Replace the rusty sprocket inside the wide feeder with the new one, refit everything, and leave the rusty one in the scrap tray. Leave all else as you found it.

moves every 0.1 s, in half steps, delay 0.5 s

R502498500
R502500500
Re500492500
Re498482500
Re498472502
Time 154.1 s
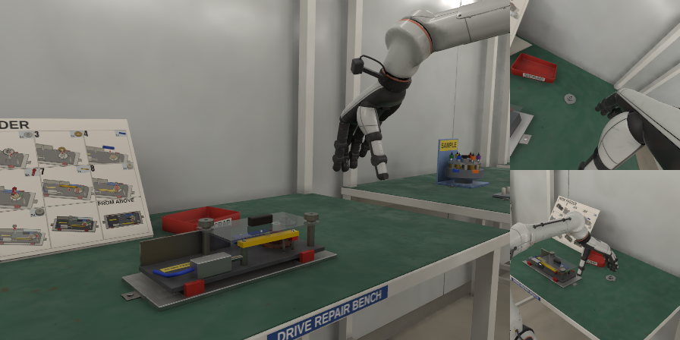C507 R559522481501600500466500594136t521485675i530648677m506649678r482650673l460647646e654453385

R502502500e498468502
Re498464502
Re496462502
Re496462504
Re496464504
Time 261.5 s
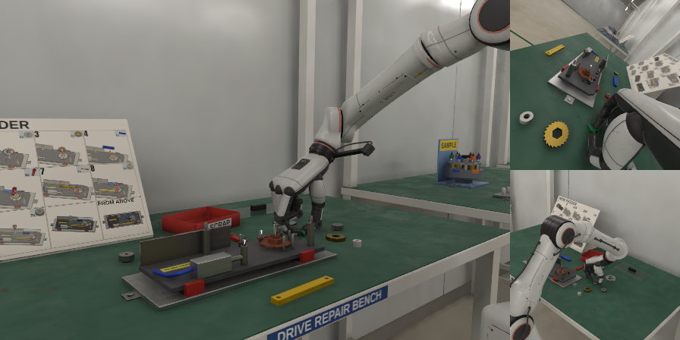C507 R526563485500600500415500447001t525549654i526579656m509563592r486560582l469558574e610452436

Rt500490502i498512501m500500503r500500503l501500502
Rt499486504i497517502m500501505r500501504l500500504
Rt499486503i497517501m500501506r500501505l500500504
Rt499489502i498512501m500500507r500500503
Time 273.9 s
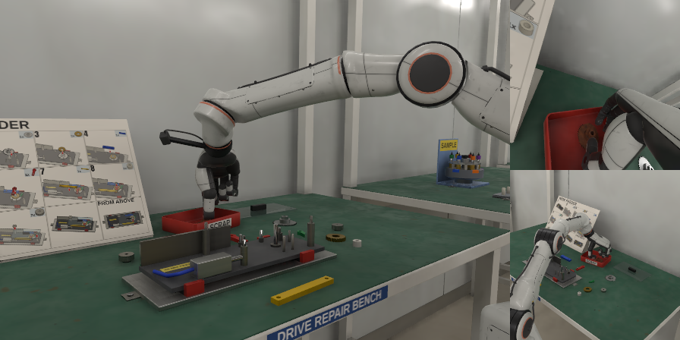C507 R472554503500600500487500599017t525539655i524594656m509561605r486558591l469556582e574477426

R536498511500464500500
R536496511500464502500
R536496509498464502500
R536496509498464502500
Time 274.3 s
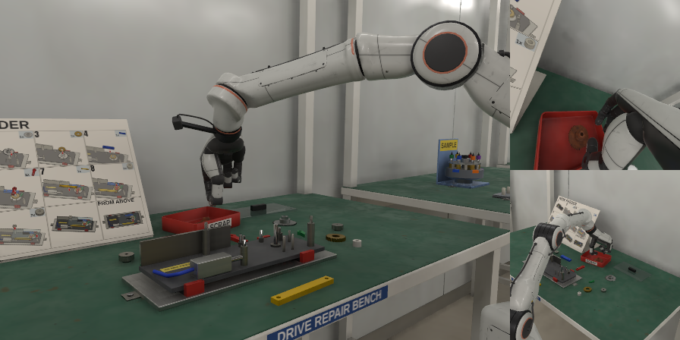C507 R475548504500600500473500596017t525539655i524594656m509561605r486557594l470556584e579470426

R536498511500464502500
R536498511500464502500
R536498511498464502500
R536496511498464502500
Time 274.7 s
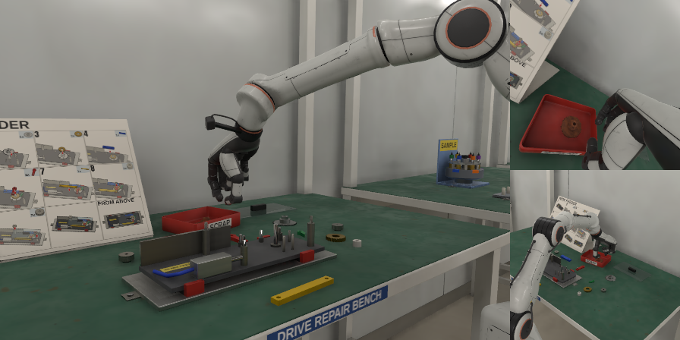C507 R484548506501600501444500583017t525539655i524594656m509562605r486557594l470555584e591459427

R536498509498464500500
R536498509498462500500
R536498509498462502500
R536498511498464502500
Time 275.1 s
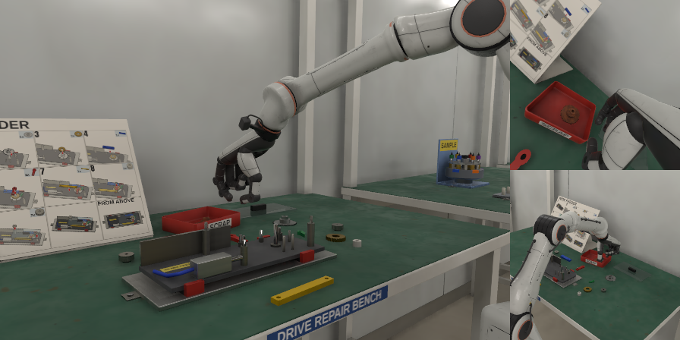C507 R490548508500600501425499567017t525539655i524594656m509562605r486557594l470555584e597456428

R536498511496464500500
R536498509496464500500
R536498509498464500500
R534498509498464500500
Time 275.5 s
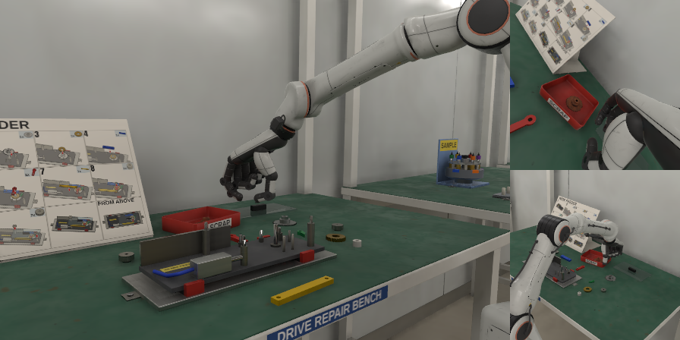C507 R498548510500600501410500543017t525539655i524594656m509562605r486557594l470555584e602454432

R534500509498464500500
R536500511498462500500
R536498509496462500500
R534506509496466500500
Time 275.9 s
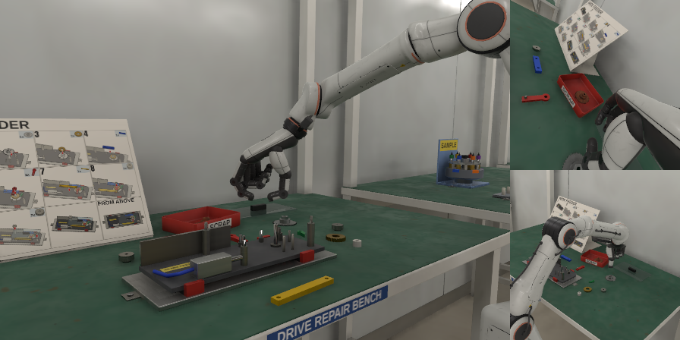C507 R507548513500600501401500512017t525539655i524594656m509562605r486557594l470555584e605456438

R530524507498470498500
R520536505498478498500
R512534502
R506522500
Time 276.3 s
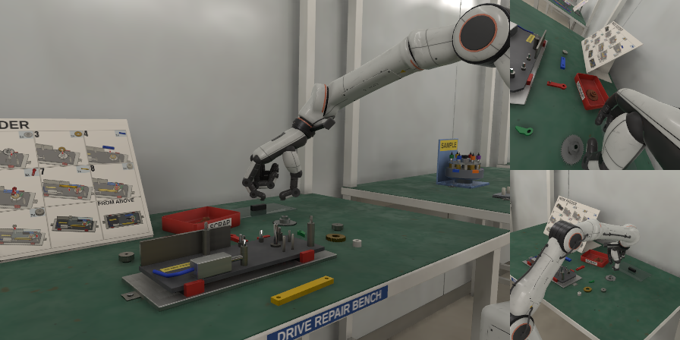C507 R514548515499600501401499484017t525539655i524594656m509562605r486557594l470555584e606460444

hold
hold
hold
R502498500
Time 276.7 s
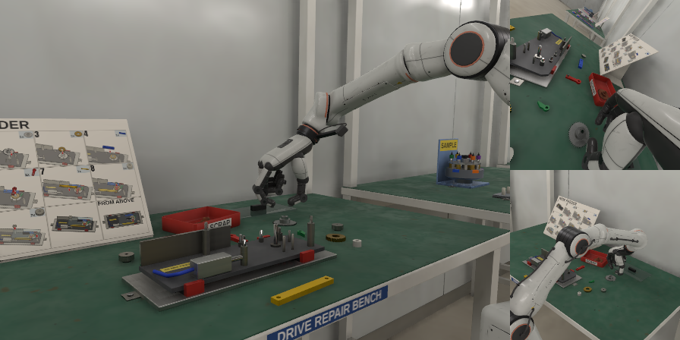C507 R518555517500600500405500468017t525539655i524594656m509562605r486557594l470555584e605465449

R504502494500498500500
R506508486
R505516480
R507524478
R505526484
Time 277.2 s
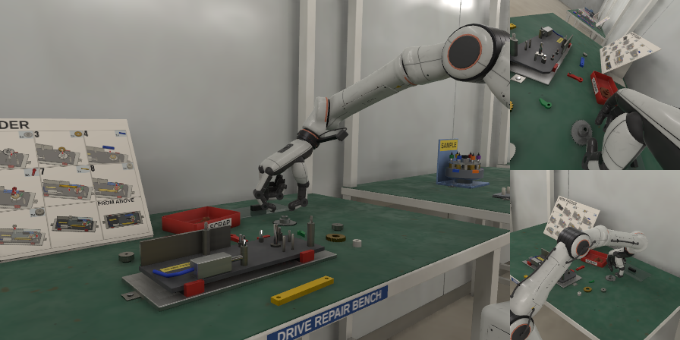C507 R518556517500600500405500468017t525539655i524594656m509562605r486557594l470555584e605465450

R504518492
R502508498
hold
hold
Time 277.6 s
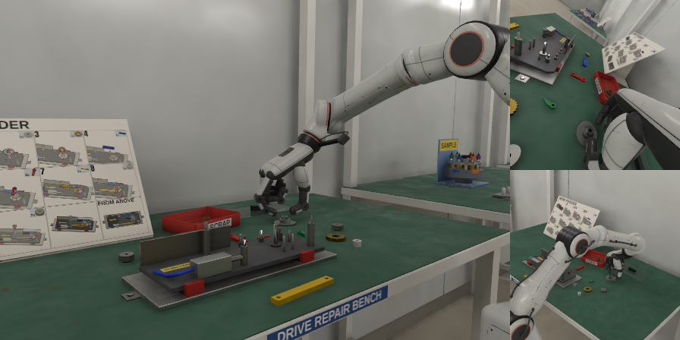C507 R519560513500600500405500467017t525539655i524594656m509562605r486557594l470555584e605464448

R504496498t499500500i500500501
R504490498
hold
hold
hold
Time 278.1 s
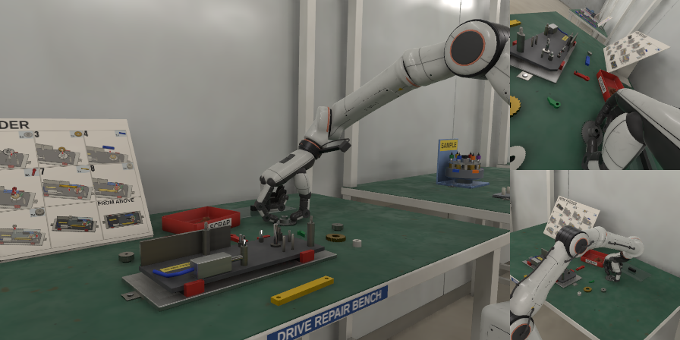C507 R519562512500600500405500467017t525539655i524594656m509562605r486557594l470555584e605464448

Rt500503500i500497500
Rt501505500i501495500
Ri501495500
Ri500494500
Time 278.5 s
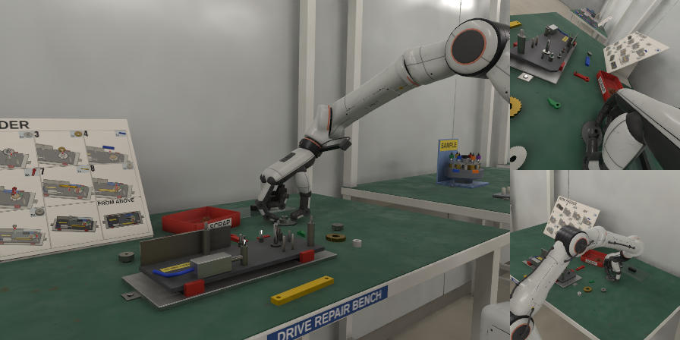C507 R519561512500600500405500467017t524539655i524594657m509562605r486557594l470555584e605463448

Rt500497500i500495500
Rt500497500i500499500
Rt500502499i501497498m500500499r500500498l500501499
Rm500500497r500501497l500501498
Rt500505498i500495498m500500496r500501496l500501497
R502496500t500504499i500496499
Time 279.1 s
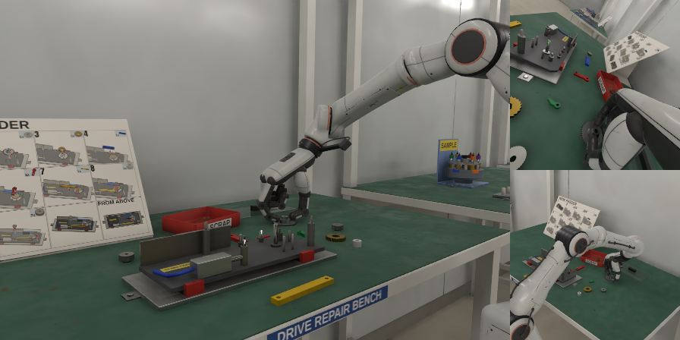C507 R519561512500600500405500467010t525544655i525588657m509562605r486557594l470555584e605463448

R502494500m500500498r500500498l501500498
R502494500
R502490498t501505499i501496499m500500499r500500499
R502480498t501506498i501495498m500500498r500501498l500500499
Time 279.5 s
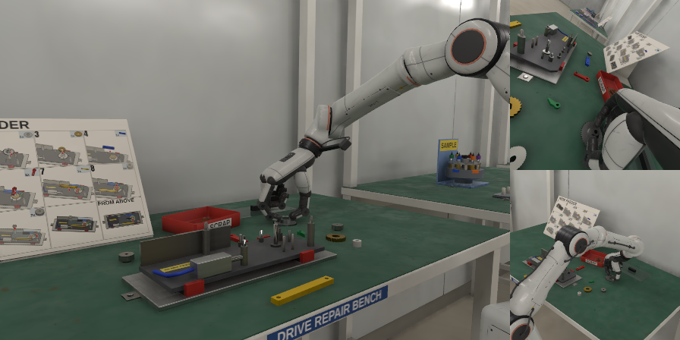C507 R519561512500600500405500467010t524543654i525586656m509562603r486557592l469556583e605463448

R502468498t501507498i501494498m500501497l500501498
R502454500i501493497m500500496r500501496l500501497
R502440498t500508497i501492497m500500496r500501496l501501497
R500428488t501509496m500500496r500501496l500501497
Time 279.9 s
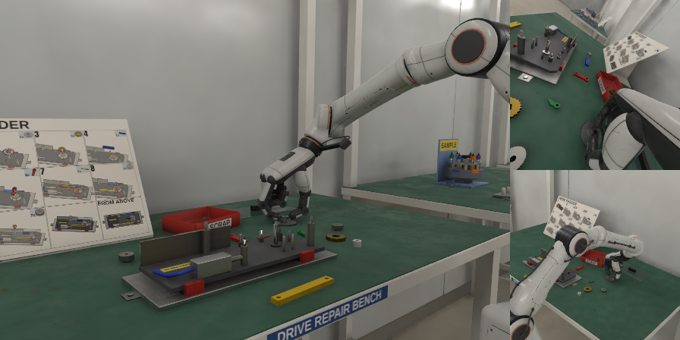C507 R519561512500600500405500467009t524543655i525585656m509562601r486558589l470556581e606463448

R499422474t501510496i502491496m500501497l500501497
R496434446i502490495r499501498
R491452422t501511496
R489474404t501511495i502489494l501500500
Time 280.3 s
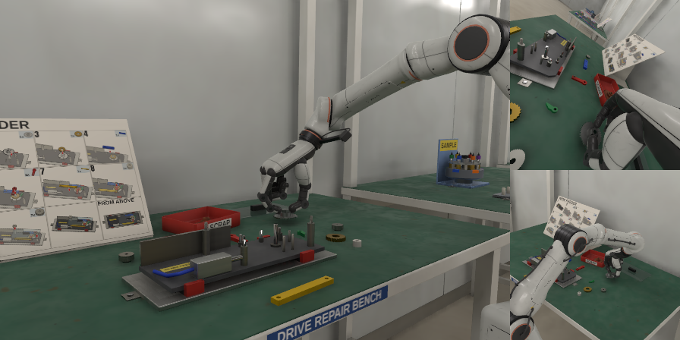C507 R519553512500600500405500467009t525544655i525585657m509562597r486559586l469557578e607461446

R489490398t501512495
R489498396i502488494
R489498398t501513494
R489496398t502514494i503487493
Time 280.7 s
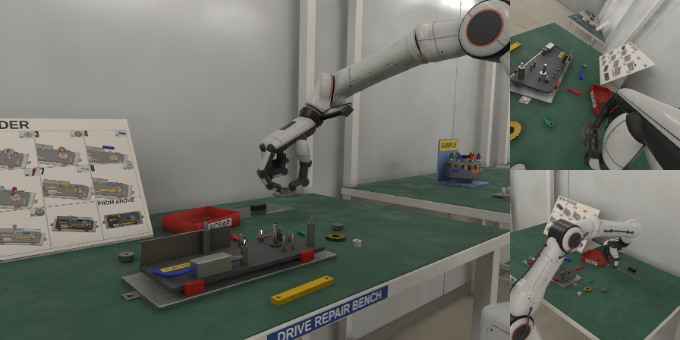C507 R518539504500600500405500468009t524544655i525585657m509563593r486560583l469558575e610453437

R489496396
R489496396t502515494i503486493m500500499r500500499l500500499
R489498396
R491500406t502516493i502484492m500501498r500501498
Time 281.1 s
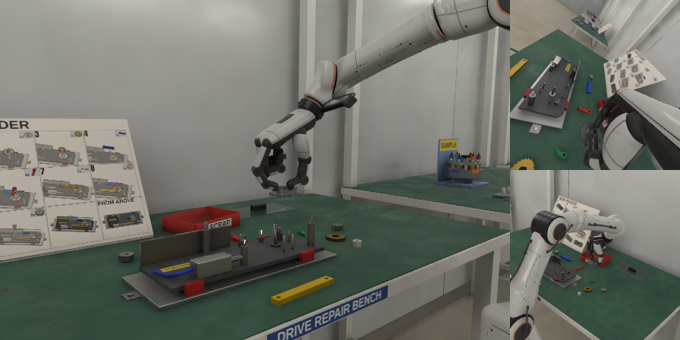C507 R515537482500600500405500468009t524544655i525585657m509563593r485560583l469558575e614445423

R491506418
R496514450t502517492i502483491m500501498l501501499
R499520480
R502512496
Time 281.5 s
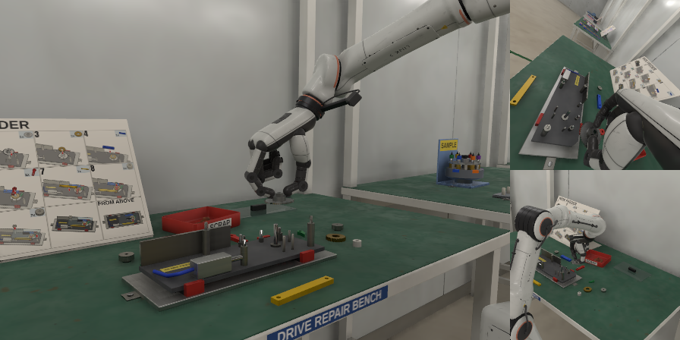C507 R512537462500600501405500468009t524544655i526585657m509563593r485560583l469558575e618441415

Rt503518492m500500499r500501498l500500499
hold
hold
R502502500
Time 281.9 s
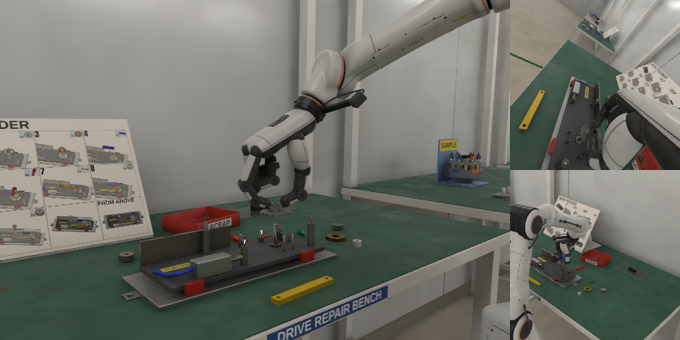C507 R510540444500600501405500468009t524544655i525585658m509564591r486560581l469559573e621438408

R502506500
R504510500498500502500
R504508500
R502506502
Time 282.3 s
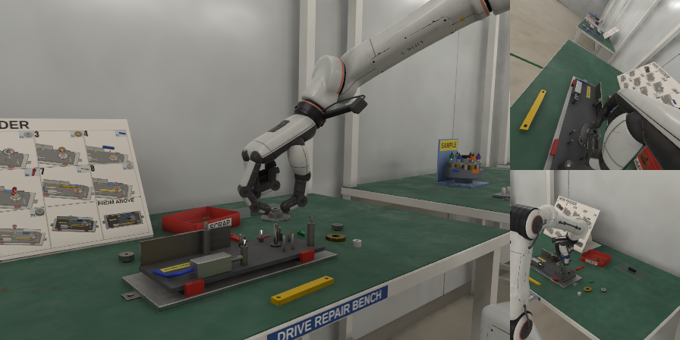C507 R510541444500600500405500467009t525544655i525585658m509564590r486561579l469559572e621439408

R500504500
R500502500
R502502500
R502502500
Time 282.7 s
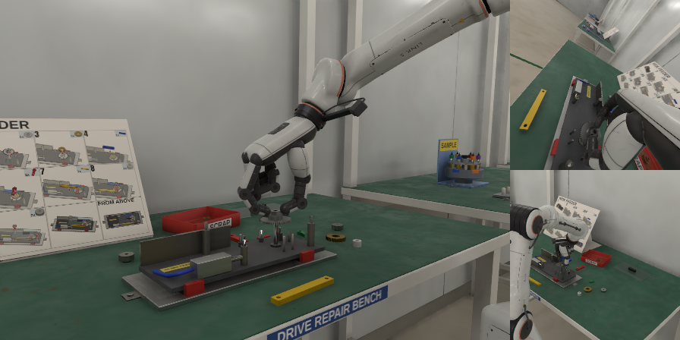C507 R510543444499600499405499467009t525544655i525585658m509564590r486561579l469559572e620439409

R502504500
hold
hold
hold
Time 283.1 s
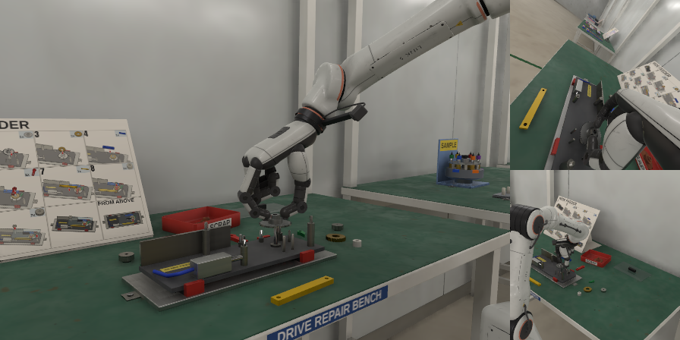C507 R510544444499600499405499467009t525544655i525585658m509564590r486561579l469559572e620439409

hold
R502502498
R502508498
R502514500
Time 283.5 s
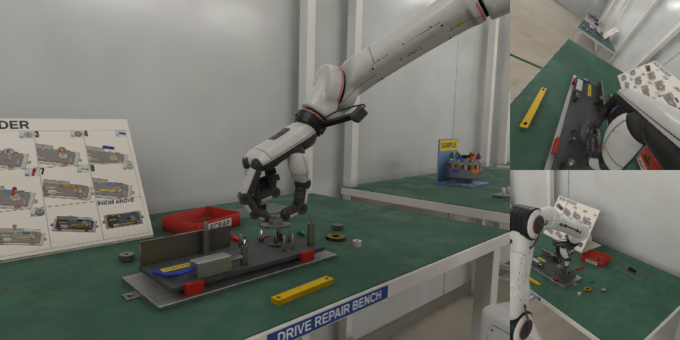C507 R510545444499600499405499467009t525544655i525585658m509564590r486561579l469559572e620439409

R502516500
R502518500
R502520500
R502520500
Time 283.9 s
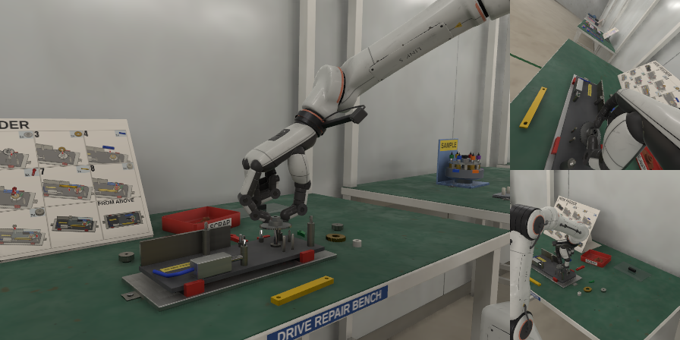C507 R510545444499600499405499467009t525544655i525585658m509564590r486561579l469559572e619439410

R502518500
R502512500
R500506500
hold
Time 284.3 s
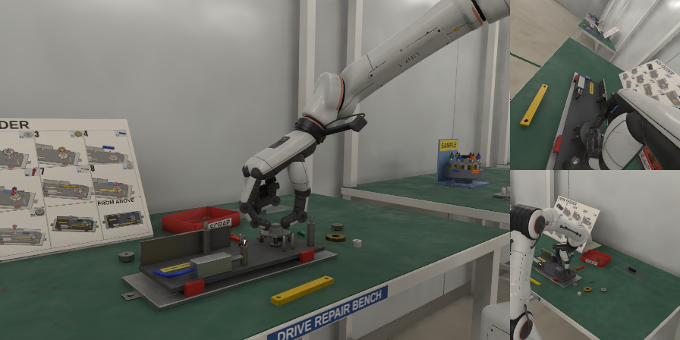C507 R510550444499600499405499467009t525544656i525585658m509564590r486561579l469559572e618440411

hold
Rt501514494i503487494
Rt500505498i501495498
Rt500499500i500501500
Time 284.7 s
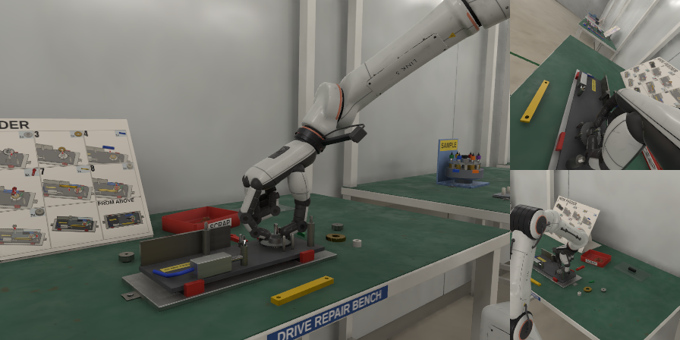C507 R510553444499600499405499467009t525544656i525585657m509564590r486561579l469559572e617440411

Rt500498500
Rt500498500i499503500
Rt500497500i499503500
Rt500494500i499507500m500499502r500499502l500499502
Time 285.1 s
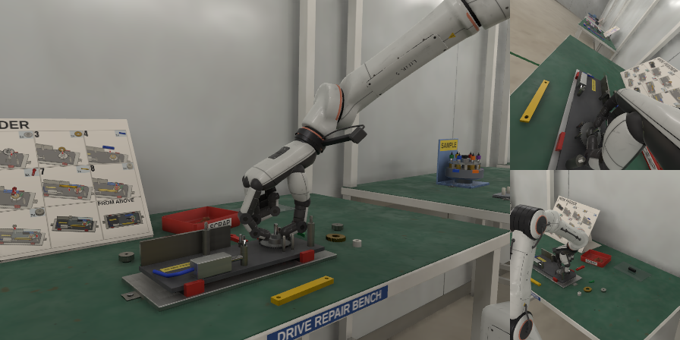C507 R510553444499600499405499467009t525544656i526585657m509564590r486561579l469559572e617440411

Rt499495499i499507499m500499508
Rt499499499m500497511r500497508l501497507
Rm500498510r500498506l501499504
R502496498m499500507r500496506l501498508
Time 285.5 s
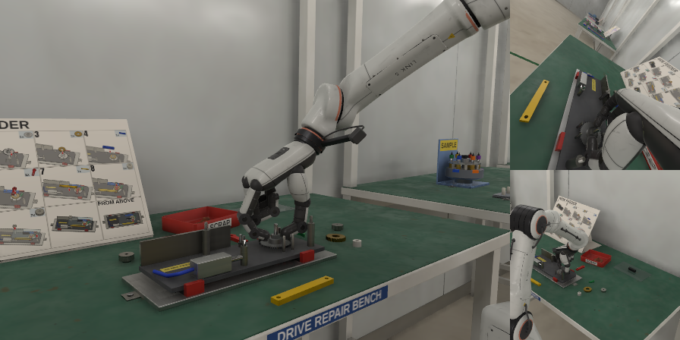C507 R510554444499600499405499467013t525542656i525587657m509564590r486561579l469559572e616441412

R504488498m499501505r500498505l501499506
R504476500
R502464500m500500502r500500503
R502458502r500501502l501500501
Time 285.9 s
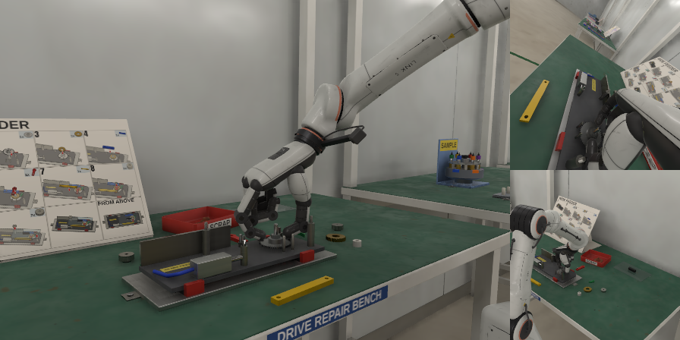C507 R510554444499600499405499467018t524538655i524594656m509561600r486558586l469557578e616440412

R504454508r500501502
R511452522r500501502
R522464551500498500500
R531484579500496500500
